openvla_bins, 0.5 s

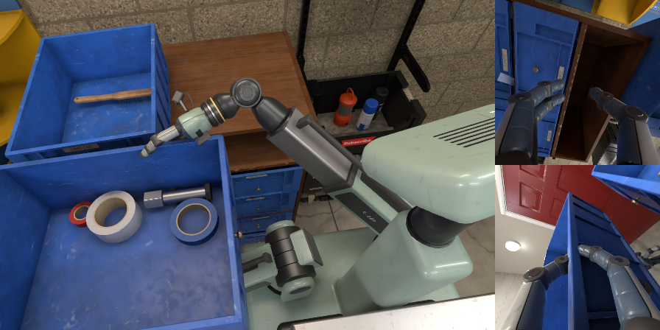R -212 -26 666, -85 53 0, 5 8 100, 16, tips 0 -9 145, 12 8 146, -12 41 145. L -343 241 1070, -15 -82 56, -23 -52 -82, 38, tips 0 28 145, 12 -27 146, -12 -27 146. Camera 2017, -4 -55 -84

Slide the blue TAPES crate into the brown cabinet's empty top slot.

129 128 128 128 128 128 1 128 128 128 128 128 128 128 128 128 94 97 77 178 101 112 77 128 128 128 128 128 128 128 128 128
